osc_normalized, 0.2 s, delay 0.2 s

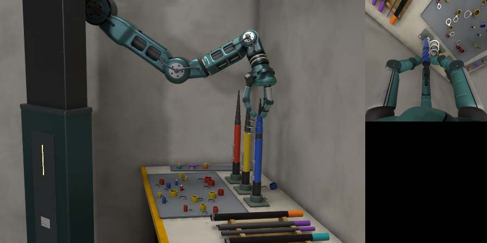R 310 -515 315, 0 0 -100, 47 88 0, 21, tips 0 -19 152, 16 10 152, -16 9 152. Base. Camera -1062 -1232 548, 79 59 -17, 61 -80 1

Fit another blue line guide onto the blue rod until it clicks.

[0.000, -0.001, 0.017, 0.000, 0.000, 0.000, 0.79, 0.000, 0.021, 0.000, -0.015, -0.008, 0.000, 0.017, -0.011, 0.000, 0.000, 0.000, 0.000]
